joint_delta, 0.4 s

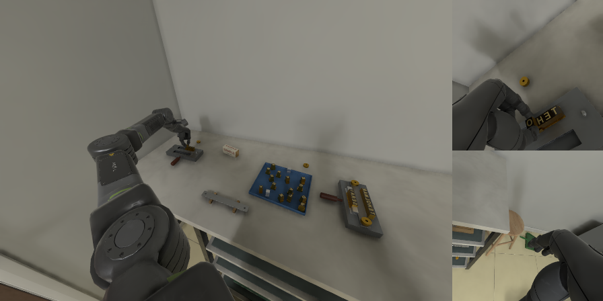R joints 5 80 47 130 -90 102 -147, 319 -387 242, 0 0 -100, 100 0 0, 96, tips 15 -12 123, 21 106 124, 4 106 125, -13 107 122, -28 104 102. L joints 98 98 -95 53 99 -58 -15, 281 815 53, -8 -5 -100, -83 -54 10, 2, tips 16 -34 124, 17 -58 126, 6 -45 63, -10 -43 56, -22 -42 51. Torso joints 244. Base. Head 56 32. Camera 83 75 500, 43 70 -57, 82 -57 -7

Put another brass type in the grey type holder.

L499528480540520557503498t502487496i502515494m500500500r500500500l500500500 B500500500
